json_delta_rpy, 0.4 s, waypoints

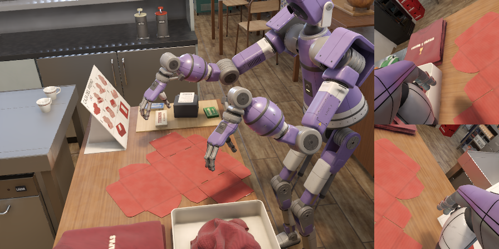R 662 -191 1003, -8 -11 -99, 96 27 -10, 96, tips 15 -12 123, 21 106 124, 4 106 125, -13 107 122. L 538 225 1003, -12 6 -99, -95 -30 10, 96, tips 15 12 123, 21 -106 124, 4 -106 125, -13 -107 122. Base. Camera 934 1181 1764, -24 -82 -52, -95 31 -6

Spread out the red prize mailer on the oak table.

{"right": {"position": {"x": -0.9, "y": -0.3, "z": -96.1}, "thumb": {"thumb_x": -0.1, "thumb_y": 0.2, "thumb_z": 0.1}, "index": {"index_x": 0.0, "index_y": -0.1, "index_z": 0.0}, "middle": {"middle_x": 0.0, "middle_y": -0.1, "middle_z": 0.0}, "ring": {"ring_x": 0.0, "ring_y": -0.1, "ring_z": 0.0}}, "left": {"position": {"x": -1.1, "y": -0.6, "z": -96.3}, "rotation": {"roll": -0.2, "pitch": 0.0, "yaw": 0.0}}, "base": {"forward": -0.1, "left": -0.1, "turn_left": 0.0}}
